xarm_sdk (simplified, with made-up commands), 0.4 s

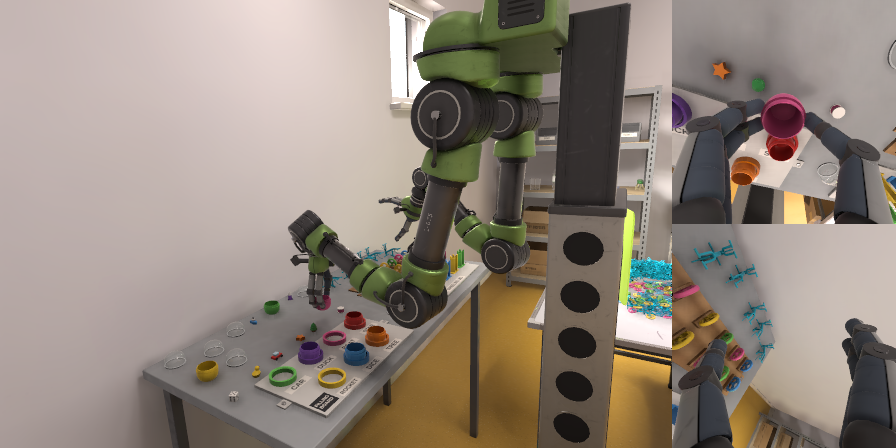R 515 -355 223, 86 -27 -43, 42 -13 90, 126, tips 0 -75 146, 12 74 147, -12 74 147. L 510 91 81, 1 0 -100, 26 -97 0, 41, tips 0 29 145, 12 -29 146, -12 -28 146. Base. Camera -166 953 532, 57 -80 -21, -82 -57 -6
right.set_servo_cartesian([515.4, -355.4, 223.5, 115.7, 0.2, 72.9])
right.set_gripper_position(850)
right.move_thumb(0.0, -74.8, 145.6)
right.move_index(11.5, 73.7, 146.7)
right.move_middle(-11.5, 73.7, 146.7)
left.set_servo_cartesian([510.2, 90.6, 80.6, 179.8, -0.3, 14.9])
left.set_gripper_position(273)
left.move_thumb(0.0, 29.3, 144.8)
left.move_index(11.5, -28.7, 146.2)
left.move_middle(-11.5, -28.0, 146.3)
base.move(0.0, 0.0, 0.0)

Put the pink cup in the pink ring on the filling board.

right.set_servo_cartesian([515.2, -355.1, 223.7, 115.7, 0.2, 72.9])
right.move_index(11.5, 73.6, 146.8)
right.move_middle(-11.5, 73.6, 146.8)
left.set_servo_cartesian([433.3, 155.9, 69.0, 180.0, 0.1, 14.9])
left.set_gripper_position(173)
left.move_thumb(0.0, 20.2, 143.0)
left.move_index(11.5, -21.4, 144.4)
left.move_middle(-11.5, -20.5, 144.7)
base.move(0.0, 0.1, 0.0)
